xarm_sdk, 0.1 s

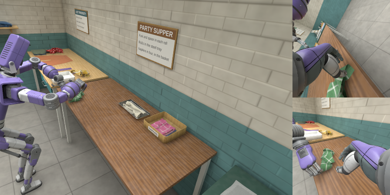R 561 -200 173, -10 51 -86, 87 46 17, 26, tips 15 26 124, 21 67 126, 4 68 125, -13 68 122. L 510 -70 47, 35 -11 -93, 26 96 -2, 36, tips 14 -21 124, 21 -73 126, 4 -73 125, -12 -73 121. Base. Camera -122 -1666 937, 66 59 -46, 70 -71 7
right.set_servo_cartesian([561.2, -200.5, 173.4, 168.7, -29.1, 123.5])
right.set_gripper_position(233)
right.move_thumb(15.2, 26.1, 124.1)
right.move_index(20.9, 67.1, 125.7)
right.move_middle(4.1, 67.6, 124.9)
right.move_ring(-12.5, 67.9, 121.9)
left.set_servo_cartesian([510.0, -69.9, 46.7, -178.9, 21.3, 165.1])
left.set_gripper_position(322)
left.move_thumb(14.4, -21.4, 124.4)
left.move_index(20.8, -73.0, 125.7)
left.move_middle(3.9, -72.6, 125.4)
left.move_ring(-12.2, -73.5, 121.2)
base.move(0.0, 0.0, 0.0)

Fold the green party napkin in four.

right.set_servo_cartesian([561.2, -200.3, 173.6, 168.6, -29.1, 123.5])
right.set_gripper_position(236)
right.move_thumb(14.7, 25.2, 124.6)
right.move_middle(4.3, 67.0, 125.4)
right.move_ring(-13.1, 67.7, 121.9)
left.set_servo_cartesian([513.1, -74.3, 36.3, -178.1, 15.6, 167.6])
left.set_gripper_position(323)
left.move_thumb(14.6, -21.1, 124.4)
left.move_index(20.7, -73.1, 125.7)
left.move_middle(3.9, -72.7, 125.3)
left.move_ring(-12.1, -73.5, 121.1)
base.move(0.0, -0.1, 0.0)
